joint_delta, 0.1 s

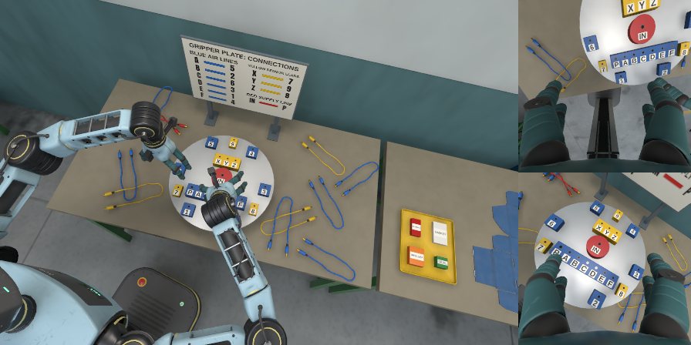R joints 82 63 -73 117 73 -65 100, 546 -182 1064, 56 28 -78, 66 -72 21, 112, tips 19 -66 131, 19 66 131, -19 66 131, -19 -66 131. L joints 102 5 -78 63 -85 107 -30, 513 -6 1126, 0 0 -100, 0 -100 0, 112, tips 19 66 131, 19 -66 131, -19 -66 131, -19 66 131. Torso joints 707. Base. Camera 255 -383 1939, 40 12 -91, 43 -90 7

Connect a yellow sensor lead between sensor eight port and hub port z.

R554444529437649364462500t500500500i500500500m500500500r500500500
